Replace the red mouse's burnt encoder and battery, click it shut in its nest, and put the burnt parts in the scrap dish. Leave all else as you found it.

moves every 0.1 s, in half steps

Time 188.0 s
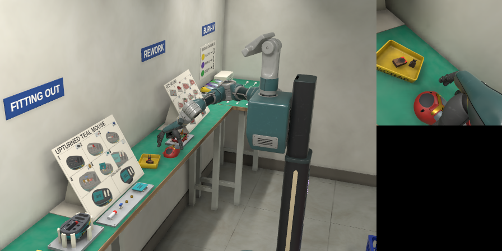C521 R484708732501600500405501533096t515488623i524606624m506606625r490540566l478539559e557654791

R504540495e501516498
R503520497
R501506498
hold
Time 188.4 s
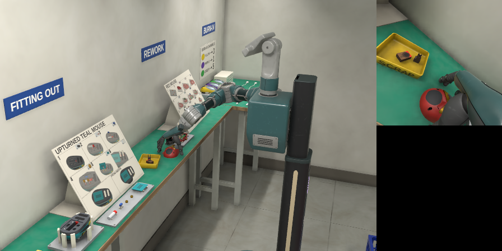C521 R484716732501600500405501532096t515488623i524606624m506606625r490540566l478539559e557656790

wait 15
Rt500509502i500497501m500497500
Rt500511502i500495501m500495500
Rm500495500
Rt499505500i500495500m500495500
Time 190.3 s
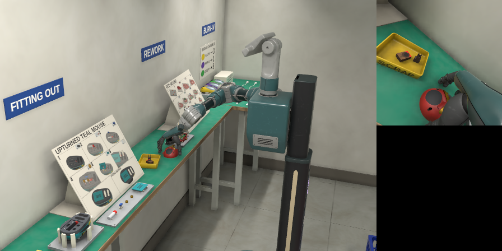C521 R484716732501600500405501532089t516498625i523601626m506602625r490540566l478539559e557656790

Rt499504500i500495500m500495500
Rt500504500i500495500m500495500
Rt500505500i500496500m500495500
Rt500505500i500496500m500495500
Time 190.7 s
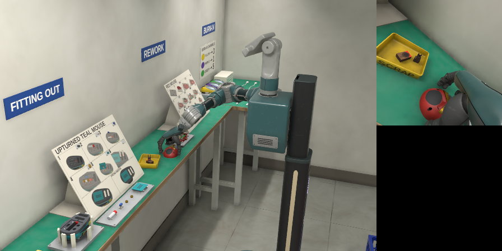C521 R484716732501600500405501532077t515503625i523594626m506595625r490540566l478539559e557656790

Rt500504500i500496500m500495500
Rt500504500i500496500m500495500
Rt500504500i500496500m500495500
Rt500504500i500496500m500495500
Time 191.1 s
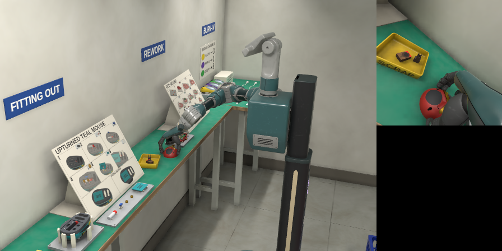C521 R484716732501600500405501532067t515508624i523589625m506589625r490540566l478539559e557656790

Rt500504500i500496500m500495500
Rt500504500i500496500m500495500
Rt500499500i500495500m501500500
Ri500495500m500501500
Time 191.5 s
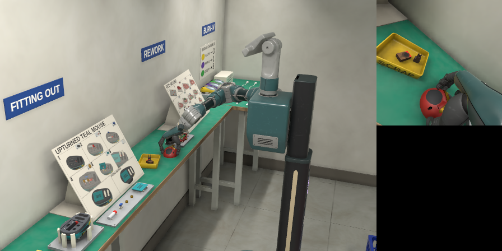C521 R484716732501600500405501532062t515508624i523584626m506586625r490540566l478539559e557656790

Rt500503500i500499500m500498500
Rt501513499i500497500m500494499r500501498l501500499
Rt501522498i500493500m500490499r500500497l501500497
Rt501523497i499490499m500489498
